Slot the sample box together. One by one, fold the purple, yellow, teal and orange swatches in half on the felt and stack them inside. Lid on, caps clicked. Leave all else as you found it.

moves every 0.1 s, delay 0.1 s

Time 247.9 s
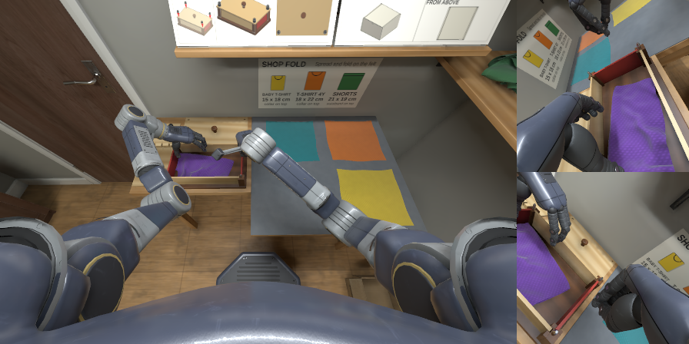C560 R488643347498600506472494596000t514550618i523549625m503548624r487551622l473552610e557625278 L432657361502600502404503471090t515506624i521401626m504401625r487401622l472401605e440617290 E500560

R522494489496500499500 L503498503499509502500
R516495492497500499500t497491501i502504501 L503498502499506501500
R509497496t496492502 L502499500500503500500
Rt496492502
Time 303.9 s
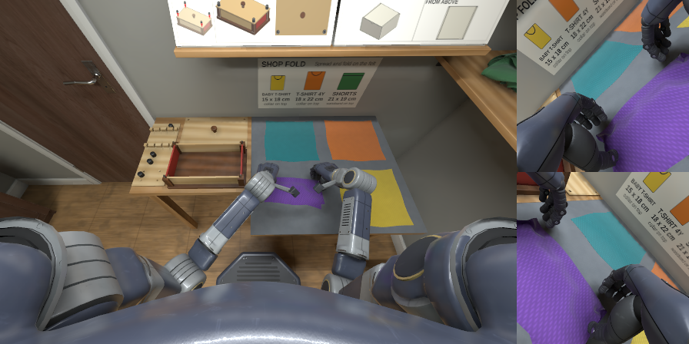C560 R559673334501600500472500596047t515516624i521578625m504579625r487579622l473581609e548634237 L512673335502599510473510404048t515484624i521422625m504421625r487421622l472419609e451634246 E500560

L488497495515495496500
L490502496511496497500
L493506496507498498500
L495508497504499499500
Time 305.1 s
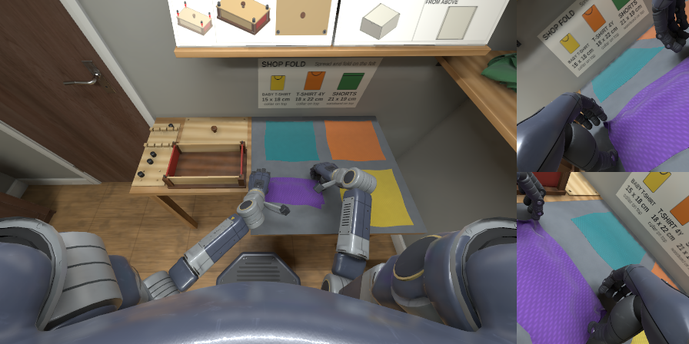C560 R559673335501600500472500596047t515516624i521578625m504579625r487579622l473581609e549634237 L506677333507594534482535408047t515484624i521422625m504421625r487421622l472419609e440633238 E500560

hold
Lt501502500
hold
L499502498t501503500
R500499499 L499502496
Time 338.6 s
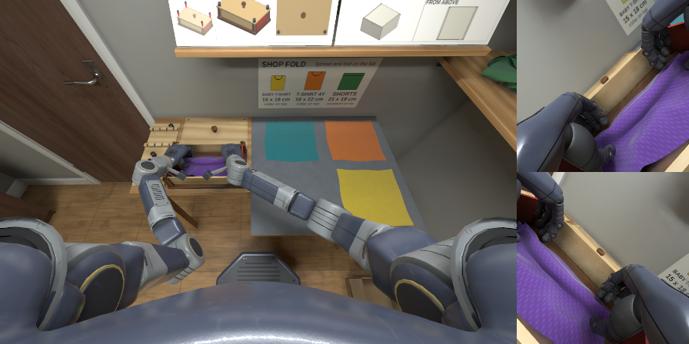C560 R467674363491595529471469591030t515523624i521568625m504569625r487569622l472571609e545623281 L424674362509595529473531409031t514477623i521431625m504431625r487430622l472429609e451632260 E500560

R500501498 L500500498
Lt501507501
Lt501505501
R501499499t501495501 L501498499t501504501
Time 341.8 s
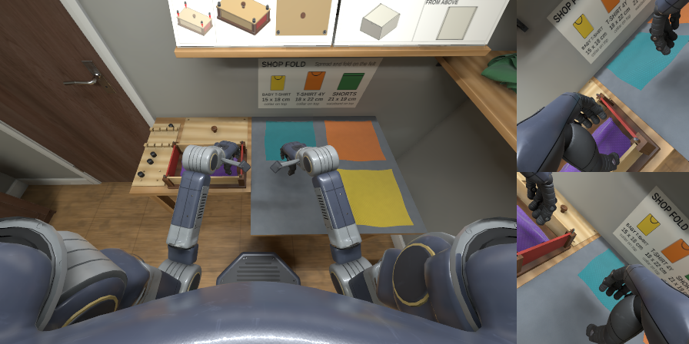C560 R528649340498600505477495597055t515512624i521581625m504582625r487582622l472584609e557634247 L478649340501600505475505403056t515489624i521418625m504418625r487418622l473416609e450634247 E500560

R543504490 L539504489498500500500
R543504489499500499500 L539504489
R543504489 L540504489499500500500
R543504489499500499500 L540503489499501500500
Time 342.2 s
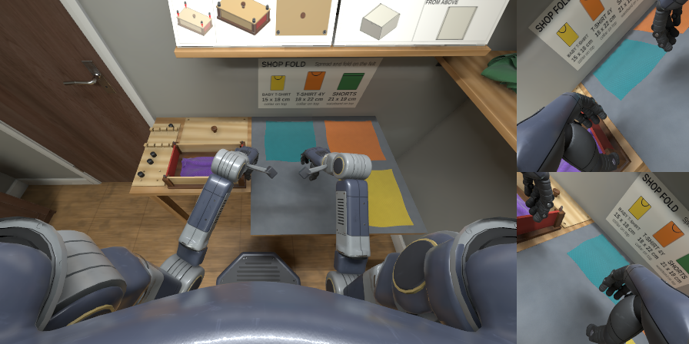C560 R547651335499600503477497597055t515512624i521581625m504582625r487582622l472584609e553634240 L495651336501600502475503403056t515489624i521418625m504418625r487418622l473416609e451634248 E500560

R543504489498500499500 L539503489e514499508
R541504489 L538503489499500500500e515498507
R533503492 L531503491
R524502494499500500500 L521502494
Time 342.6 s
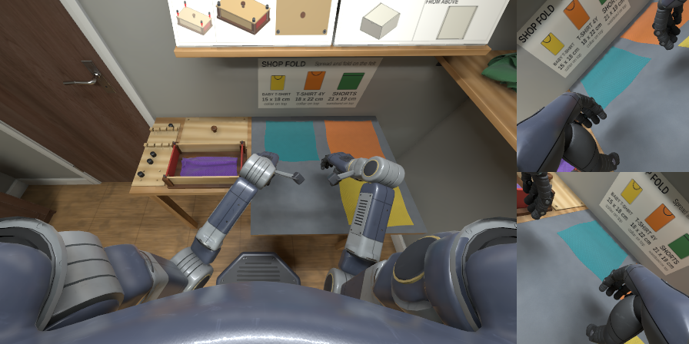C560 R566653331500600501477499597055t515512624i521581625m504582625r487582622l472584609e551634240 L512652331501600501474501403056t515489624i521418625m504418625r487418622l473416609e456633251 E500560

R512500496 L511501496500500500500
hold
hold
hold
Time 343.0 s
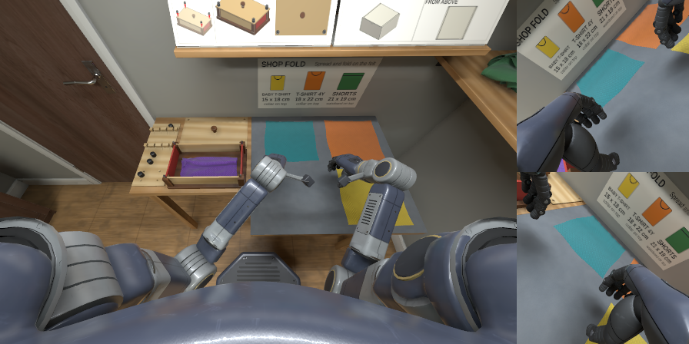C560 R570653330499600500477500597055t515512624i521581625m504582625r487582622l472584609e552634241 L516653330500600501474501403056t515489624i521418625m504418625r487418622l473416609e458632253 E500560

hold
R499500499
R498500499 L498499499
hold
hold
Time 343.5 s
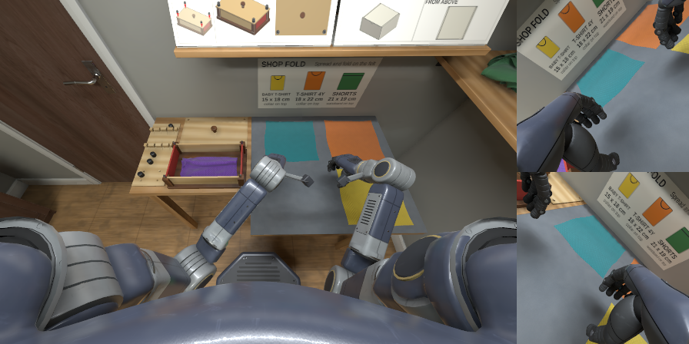C560 R570653330500600500477500597055t515512624i521581625m504582625r487582622l472584609e552634241 L516653330500600501474501403056t515489624i521418625m504418625r487418622l473416609e458632253 E500560

hold
B500499500
B503492500
B507478499
B511464499
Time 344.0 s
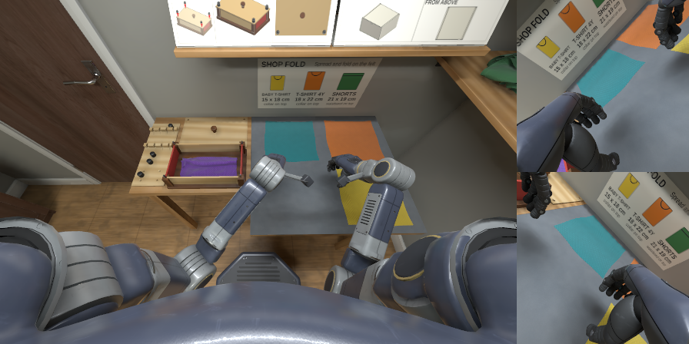C560 R570653330500600500477500597055t515512624i521581625m504582625r487582622l472584609e553634242 L516653330501600501474501403056t515489624i521418625m504418625r487418622l473416609e459633253 E500560

B514454499
B515451499
B514454499
B512463499
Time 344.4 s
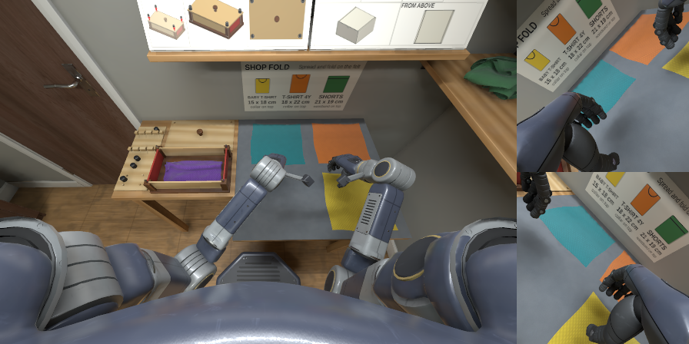C560 R570654330499600500477500597055t515512624i521581625m504582625r487582622l472584609e551634241 L516653330500600501474501403056t515489624i521418625m504418625r487418622l473416609e458632253 E500560

B508477499
hold
hold
hold
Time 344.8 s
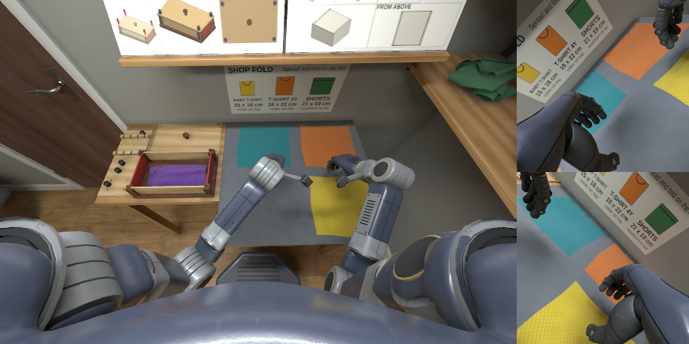C560 R568654329499600500477500597055t515512624i521581625m504582625r487582622l472584609e549634240 L514653330500600501474500403056t515489624i521418625m504418625r487418622l473416609e455632252 E500560

L500500499
hold
hold
hold
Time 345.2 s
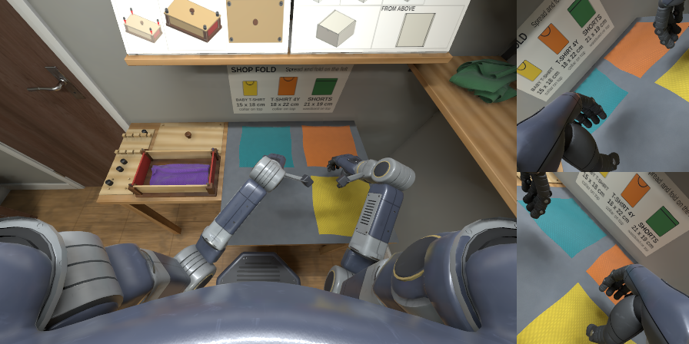C560 R570653330500600500477500597055t515512624i521581625m504582625r487582622l472584609e552634241 L516653330500600501474501403056t515489624i521418625m504418625r487418622l473416609e458632253 E500560

hold
hold
hold
R505502497t500502500r500497500l500497500 L506502497t500498500i500501500r500502500l500502500
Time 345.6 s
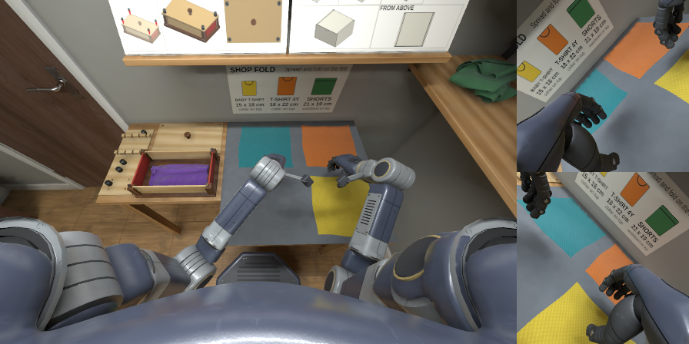C560 R570653330500600500477500597055t515512624i521581625m504582625r487582622l472584609e552634241 L516653330500600501474501403056t515489624i521418625m504418625r487418622l473416609e458632253 E500560

R512505495500501500500t500508500i500496500m500498500 L513505495500499500500t501491500i500504500m500502500
R519507492500502500500t500502500i500498500m500497500r500498500 L521507492500498500500t500497500i500503500m500503500l500502500
R524509490500502500500t500507500i500496500m500498500 L525509491500498500500t501490499i500505500m500504499
R525510489500502500500t500498500i500501500m500499500 L528510489500498500500t500502500i500500501m500501500
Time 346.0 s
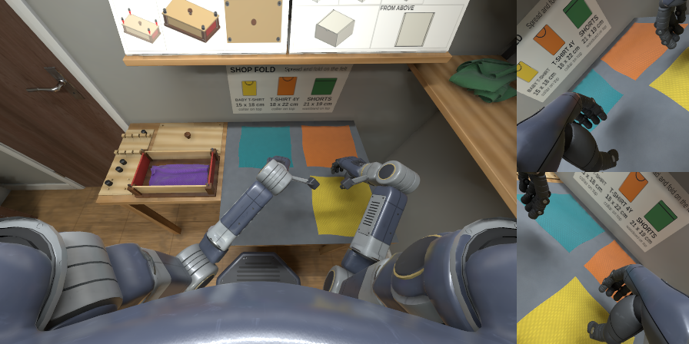C560 R575655328500600500478500598048t515516624i521579625m504581625r487580622l472582609e551634241 L521655328500600500476501403048t515483624i521421625m504419625r487420622l473418609e460632253 E500560

R525510489500502500500i500501500 L528510489500498500500i500499500
R525510490500502500500i500501500 L528511490500498500500
R526510489500502499500 L528511490500498500500
R526510489500502499500 L527510490500498500500
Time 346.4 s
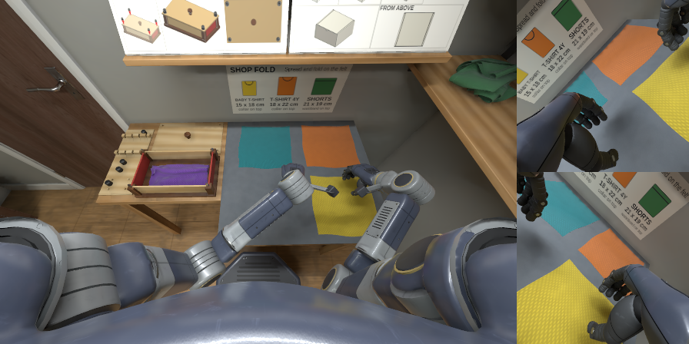C560 R586660324499600500481500598049t515515624i521579625m504580625r487580622l472581609e551634241 L534660324500600500479500402049t515485624i521421625m504421625r487420622l473418609e465631256 E500560

R526509490500502500500 L527510489500498499500
R525509490500502500500 L528510489500498499500
R524510489500502499500 L528510490500498500500
R525511489500502499500 L527510490500498500500
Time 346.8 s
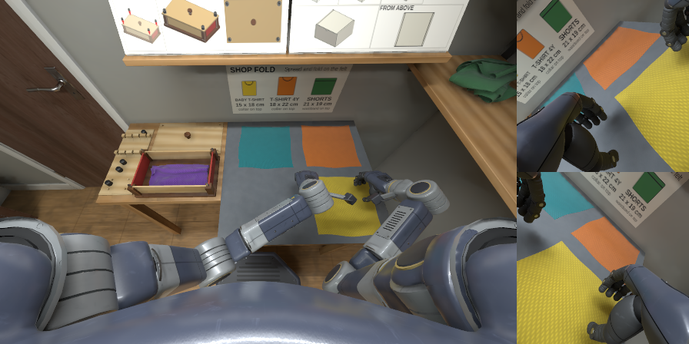C560 R598665320499600500484500599050t515515624i521579625m504580625r487580622l472581609e552634243 L546665320500600500482500402049t515485624i521421625m504421625r487420622l473418609e472628258 E500560

R523512491500502500500 L526511490500498500500
R519516493 L521516492
R514519495 L516520495500499499500
R508518497 L510520498
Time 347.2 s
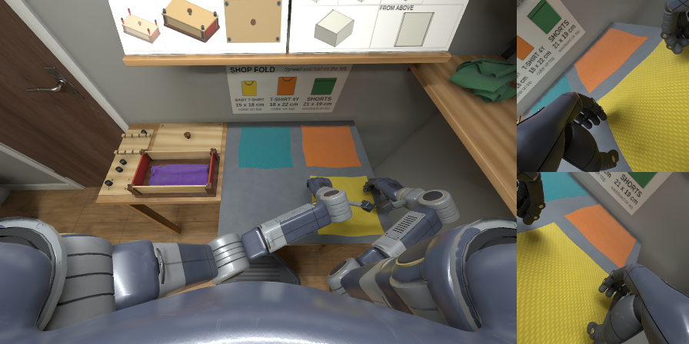C560 R608671316499600500486500599050t515515624i521579625m504580625r487580622l472581609e555634245 L557670316499600500485500401049t515485624i521421625m504421625r487420622l473418609e480624259 E500560

R504515499 L505516499
R501510499 L502511499
R500507499 L500507499
R499506499 L499506499
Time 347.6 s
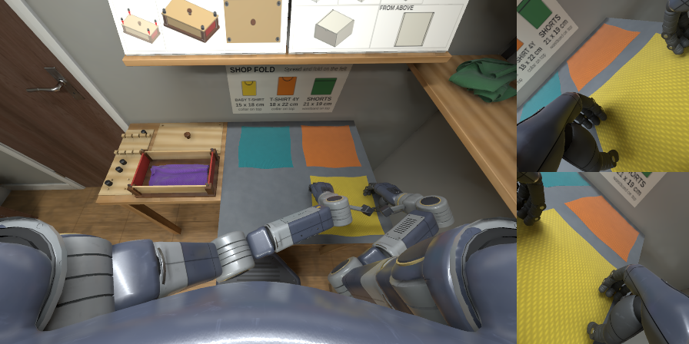C560 R611678315500600500486500599050t515515624i521579625m504580625r487580622l472581609e556634246 L561678316500600500485500401049t515485624i521421625m504421625r487420622l473418609e483622260 E500560

R499505500 L498505499
R499503500 L498503499
R499501499 L499501499
hold
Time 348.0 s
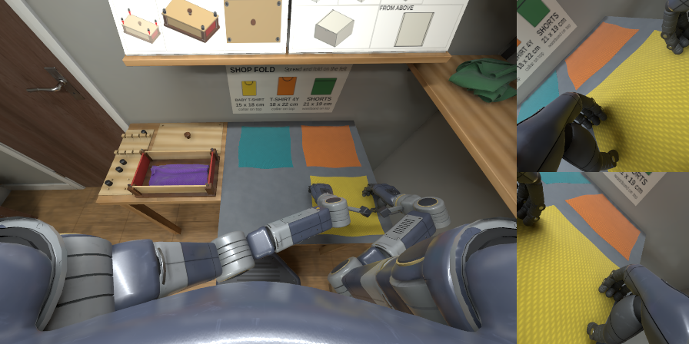C560 R611680316500600500486500599050t515514624i521579625m504579625r487580622l472581609e556634246 L561680316500600500485500401049t515485624i521421625m504421625r487420622l473418609e483622260 E500560

hold
Rt500505500i500495500m500495500r500495500l500496500 Lt500495500i500505500m500505500r500505500l500504500
hold
Rr500495500l500496500 Lr500505500l500504500
Rt500505500i500495500m500495500r500495500l500496500 Lt500496500i500505500m500505500r500506500l500504500
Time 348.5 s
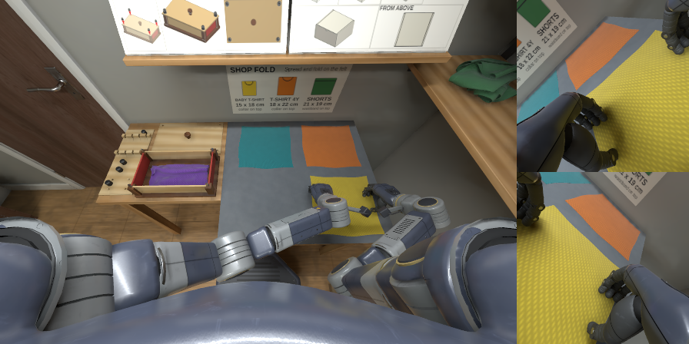C560 R611680316500600500486500599046t515516624i521576625m504576625r487577622l472578609e556634246 L561680316500600500485500401044t515482624i521424625m504423625r487423622l473421609e483622260 E500560

Ri500495500m500496500r500495500l500496500 Lm500505500r500506500l500505500
Rt500505500i500495500m500496500r500495500l500496500 Lt500497500i500504500r500506500
Rt500505500i500494500m500495500r500495500l500495500 Lt500496500i500505500m500505500r500506500l500505500
Rt500505500i500494500r500495500l500495500 Lm500505500r500506500l500505500
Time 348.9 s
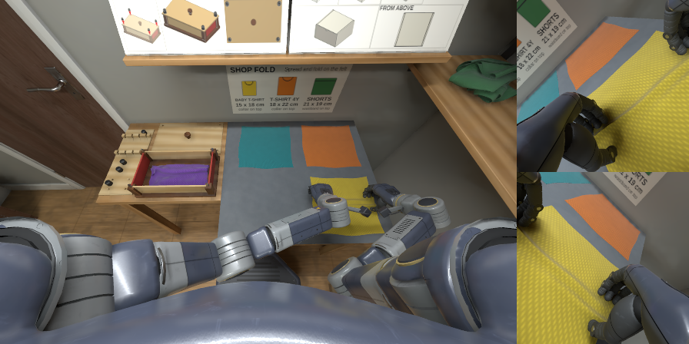C560 R611680316500600500486500599039t515518625i521573626m504571625r487571622l472574609e556634246 L561680316500600500485500401036t515479624i521428625m504428625r487430622l473426609e483622260 E500560

Rt500506500i500494500m500496501r500495500l500495500 Lt500496500i500505500m500505500r500506500l500505500
Rt500506499i500493499m500495500r500494500l501494500 Lt500496500i500505500m500505500r500506500l500505500
Rt500506499i500493499m500495500r500494500l501494500 Lt500496500i500505500m500505500r500506500l500505500
Rt500506500i500493500m500494500r500494500l500494500 Lt500496500i500506500m500505500r500506499l500505500
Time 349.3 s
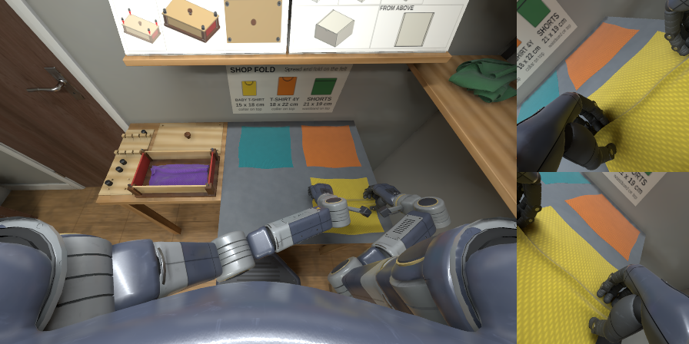C560 R611680316500600500486500599030t515522625i521568626m504566626r487565622l472568609e556634246 L561680316501600500485500401028t515475624i521431626m504433625r487437622l472432609e483622260 E500560

Ri500495500m500495500r500494500l500495500 Lt500496500i500506500m500505500r500506499l500505500
Rt500505500i500495500m500495500r500494500l500494500 Lt500495500i500507500m500505500r500506500l500505500
Rt500506500i500493500m500494500r500494500l500494500 Li500508499m500505500r500505500l500505500
Rt500507500i500493500m500495500r500494500l500494500 Lt499495500i500508499m500505500r500505500l500505500
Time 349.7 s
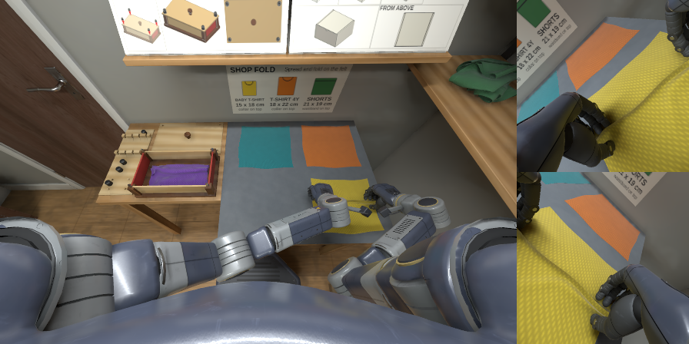C560 R611680316500600500486500599019t515527625i521563626m504560625r487557622l472561610e556634246 L561680316501600500485500401017t516470624i521436626m504439625r487445621l472438609e483622260 E500560

Rt500506500i500492499m500495500r500494500l500494500 Lt499495500i500508499m500505500r500506500l500506500
Rt500506500i500497499m500494500r500494500l500494500 Lt500495500m500505500r500505500l500506500
Rt500506500m500494500l500494500 Lt500494500i499506500m500505500l500506500
Rt500507499m500494499r500497499 Lt500494500i499506500m500505500l500506500
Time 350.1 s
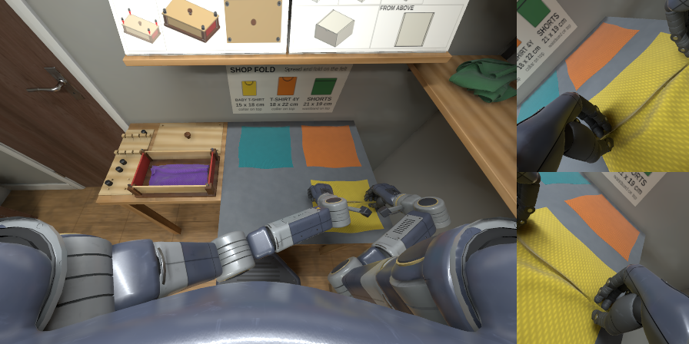C560 R611680316500600501486499599006t515534625i522557626m504553626r487550622l472553610e556634246 L561680316501600500485500401006t515465625i522444626m504445625r487451622l472445609e483622260 E500560

Rt500507499m500495499 Lt500494500i500506500m500505500
Ri500499499m500498499 Lt500493500i500508498m500506500r500501500
Rt501517494i499492497m500495497 Lt500491499m500505499
Rt503530487i499485494m501491495 Lt501490497m500503498
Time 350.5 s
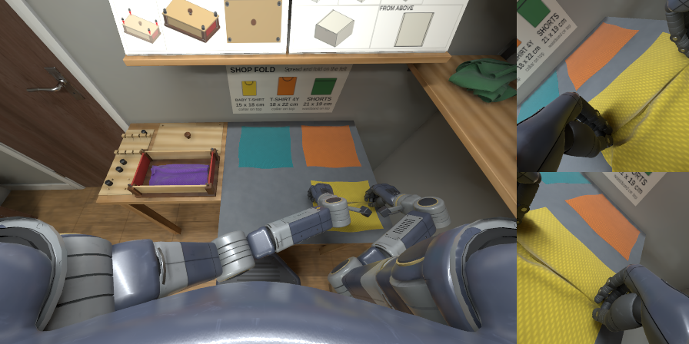C560 R611680316500600500486500599002t515536625i521557625m504550626r487547621l472549610e556634246 L561680316501600500485500401000t515462626i522448626m504450626r487453622l472451610e483622260 E500560

Rt505538480i498481492m501488494 Lt503475490i498513495m501507496
Lt505463482i497520491m501510494
Ri497485493 Lt505460478i497522489m501511494
Ri493488494
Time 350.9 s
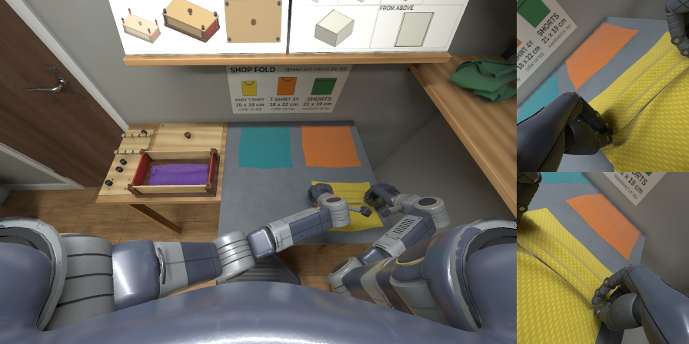C560 R611680316500600500486500599000t515542624i527550624m501550626r487547621l472549610e556634246 L561680316501600500485500401000t514458625i521450625m504451626r487453622l472451609e483622260 E500560

Lt506469482
Lm500510495
Ri495486493 Lm499510495
hold
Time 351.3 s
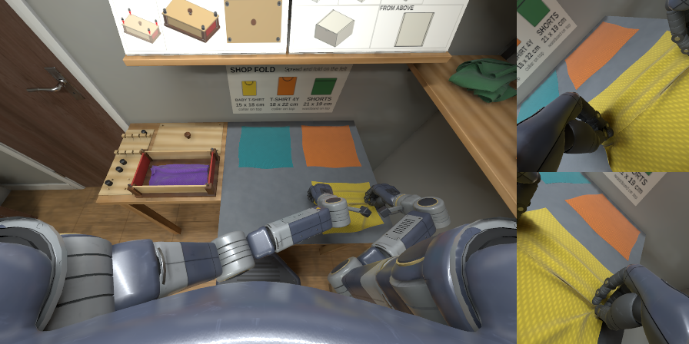C560 R611680316500600500486500599000t514543623i524551624m501550626r487547621l472549610e556634246 L561680316500600500485500401000t514451623i522453625m505453625r487453622l472451609e483622260 E500560

Lt507472483
Ri492488494
hold
Ri494487494
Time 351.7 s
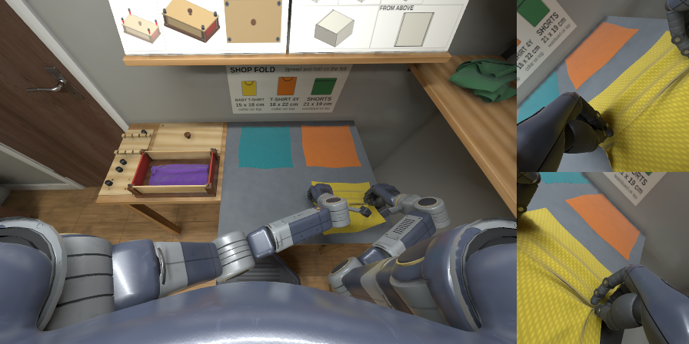C560 R611680316500600500486500599000t514543623i526551624m501550626r487547621l472549610e556634246 L561680316500600500485500401000t513449622i522453625m503453625r487453622l472451609e483622260 E500560

Ri500483492
Ri501483492
hold
Rm504487494
Ri501482492
Rt507533482
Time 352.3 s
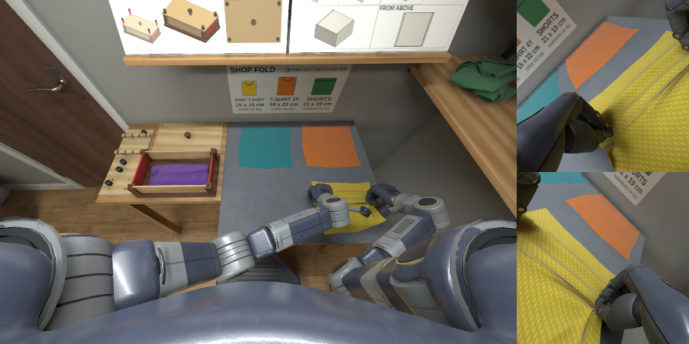C560 R611680316500600500487500599000t512543623i519553624m501551626r487547621l472549610e556634246 L561680316500600500485500401000t513449622i522453625m503453625r487453622l472451609e483622260 E500560

R499501499 L499499499
R499498499t506534482 L499497499
R499495498 L499493500
R499490499m504487493 L500489500
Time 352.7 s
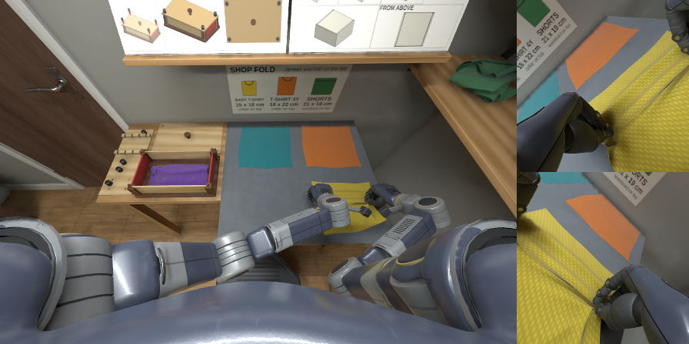C560 R611679316500600500486500599000t514543623i523553625m501550627r487547621l472549610e556634246 L561680316500600500485500401000t513449622i522453625m503453625r487453622l472451609e483622260 E500560

R499486499 L499487499
R499485499 L499485499
R499486499 L499487499
R499490499 L500489499
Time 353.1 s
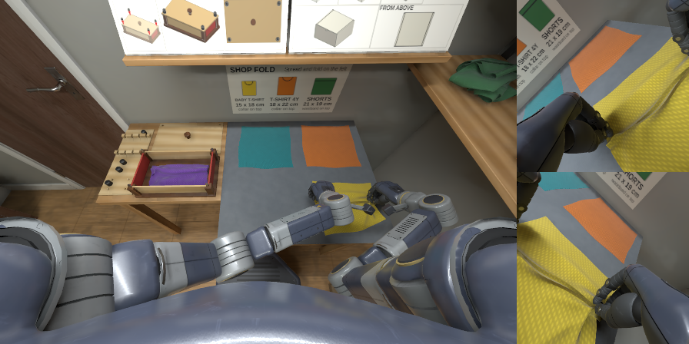C560 R611674315500600500486500599000t514544624i523553625m501550627r487547621l472549610e556634246 L560674316500600500485500401000t513449622i522453625m503453625r487453622l472451609e482623260 E500560

R500493499 L500492499
R500496499 Lt501508502i500497501m501497500r500496500l500496500
Lm501496501
Lt500508501i501497501
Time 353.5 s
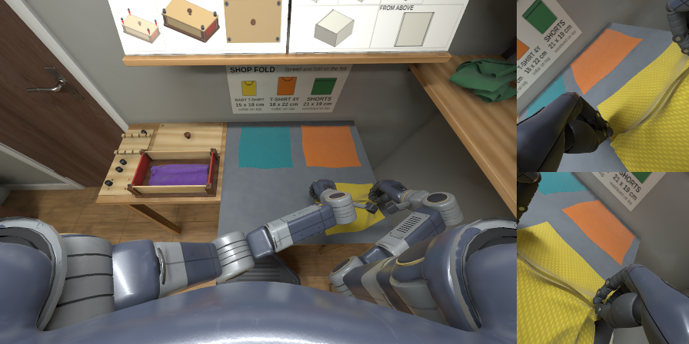C560 R611672315500600500486500599000t514544624i523553625m501550627r487547621l472549610e557634246 L561672316500600500485500401000t513451622i522451625m503452625r487452622l472449609e482622260 E500560

Lt500503500i501500500m500498501
Lt499504500
Lt499502500m499498501
Lt499505501i500498501m499495502r500498500l500498500
L500500498501500500500t498515502i501490503m498490502r500491500l498490501
R500500498 L501501497t498526502i501478503m498481503r500479501l499485501
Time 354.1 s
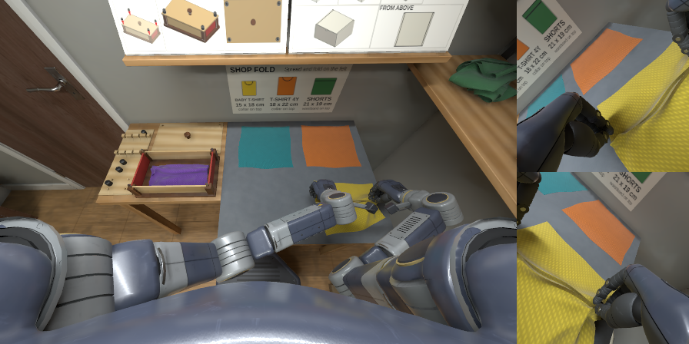C560 R611672315500600500486500599000t514544624i523553625m501550627r487547621l472549610e557634246 L561672316500600500485500401000t514452621i523450626m503452624r487449622l472447609e483622260 E500560

R500501498 L502502496501501500500t498529501i501477501m498479502r500483500l501482500
R500501497 L503502496t500518500m500487500r501490500l502487499
R500501497 L503503496501501500500t501508500i499492498m500491500r501495499
R500501497 L502502496501501500500i498497498m500494499r500496500l500496499
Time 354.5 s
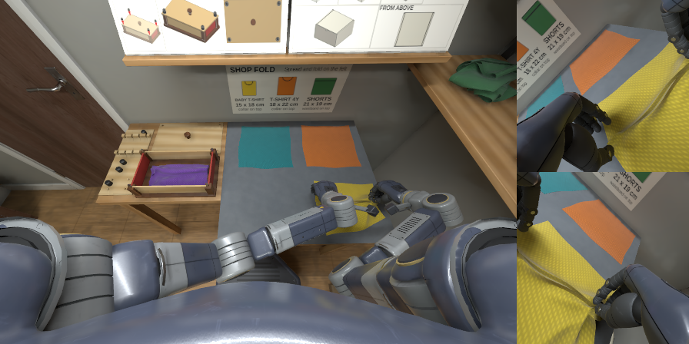C560 R611672315500600500486500599000t514544624i523553625m501550627r487547621l472549610e557634246 L562673315500600501484501401034t512479623i524429628m501431627r487431622l472428610e483622260 E500560

R500501498 L502502496501501500500t501500501m501496500r500496500
R500501498 L502503496t501499501m501498499
R500501497 L503503496501501500500t501499501m502500500
R500501497 L503502496t501499500
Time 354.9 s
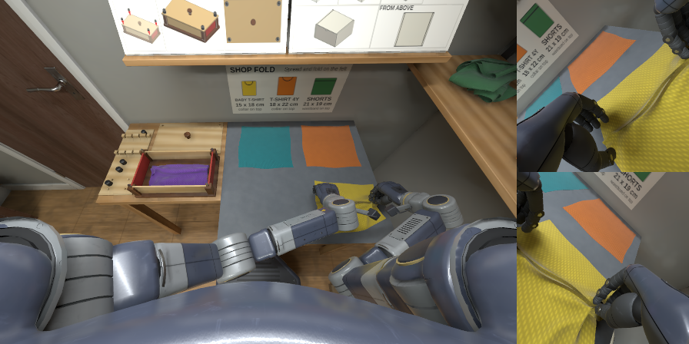C560 R611673314500600500486500599000t514544624i523553625m501550627r487547621l472549610e556634246 L563674313500600502483502401040t513481624i522426626m502426626r487426622l472424609e484622259 E500560

L502501496i499500499
L500501497t501499500i499501499m501501499
L500502499
R499499499 L499505500t501500501
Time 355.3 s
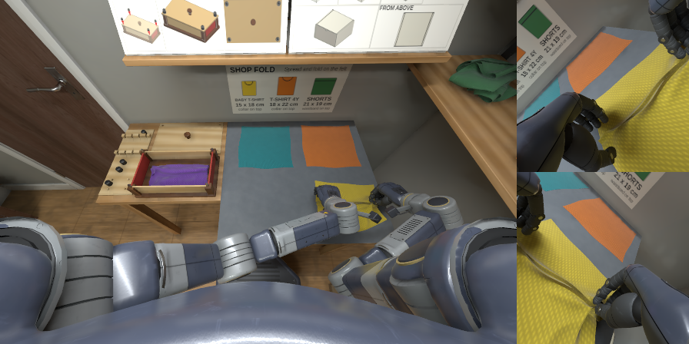C560 R612674314500600500486500599000t514544624i523553625m501550627r487547621l472549610e556634246 L564675312500600503482503402039t514480624i522426625m504426626r488426622l472424609e484622259 E500560

L499506500
L499507499
L499507499
L499506499
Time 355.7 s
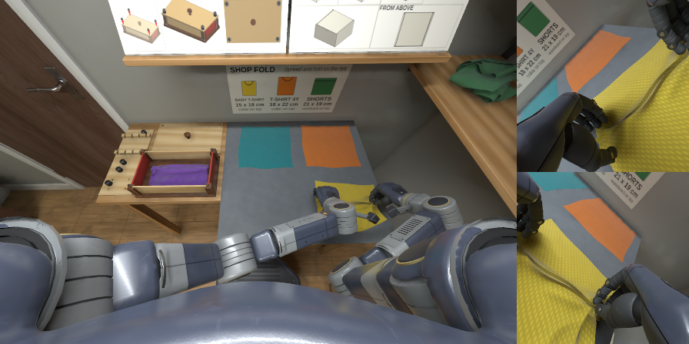C560 R612674313500600500486500599000t514544624i523553625m501550627r487547621l472549610e556634246 L564678312500600503482503402038t515480625i521427625m504427625r488426622l472424609e484622259 E500560

L499505499
L499503499
L499502499
hold
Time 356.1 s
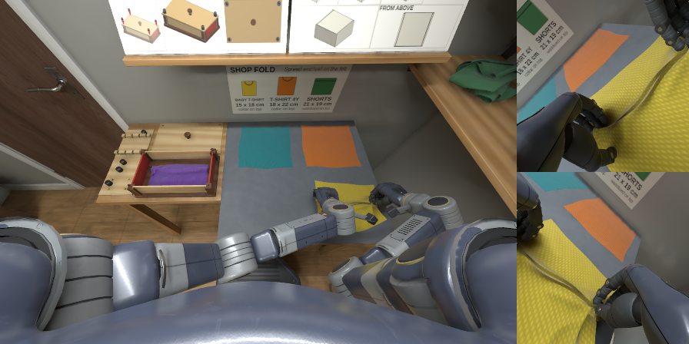C560 R612674314500600500486500599000t514544624i523553625m501550627r487547621l472549610e556634246 L565680312500600503482503402038t514480625i521427625m504427625r488426622l472424609e485621260 E500560

hold
Lt501494500i500504500m500505500r500505500l500506500
hold
Li500504500r500505500l500506500
Lt501493499i500504500m500505500r500505500l500505500
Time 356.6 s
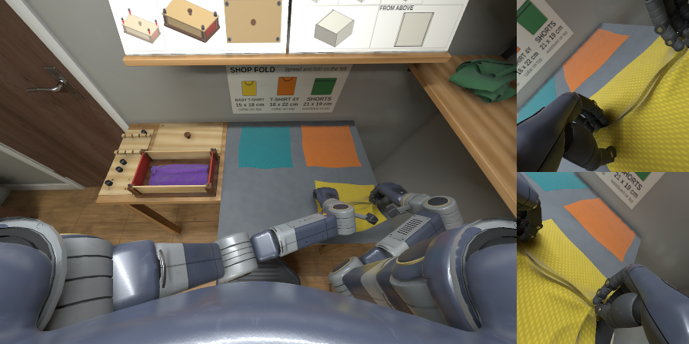C560 R612674314500600500486500599000t514544624i523553625m501550627r487547621l472549610e556634246 L565680312500600502482502402033t514478625i521430625m504431625r488430622l472429609e485621260 E500560

Lt501493499i500504500m500505500r500505500l500505500
Li500504500r500505500l500505500
Li500504500m500505500r500505500l501505500
Lt501495500i500504500m500505500r500505500l501505500
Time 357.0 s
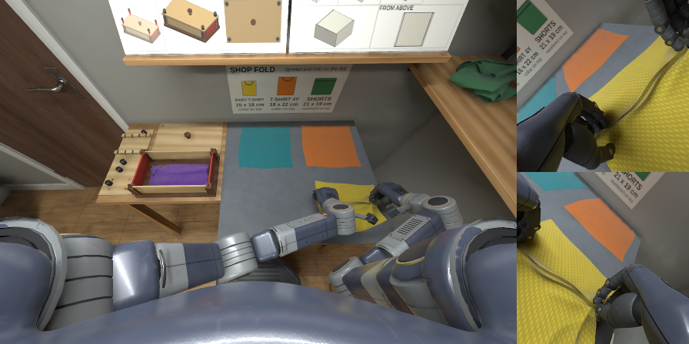C560 R612674314500600500486500599000t514544624i523553625m501550627r487547621l472549610e556634246 L565680312500600502482502402024t514474624i521435625m504436625r488436622l472435609e485621260 E500560

Li500504500m500505500r500505500l500505500
Lt501495500i500505500m500505500r500506500l500505500
Lt501494500i500505500m500505500r500506500l500505500
Lt501493500i500505500m500505500r500506500l500505500
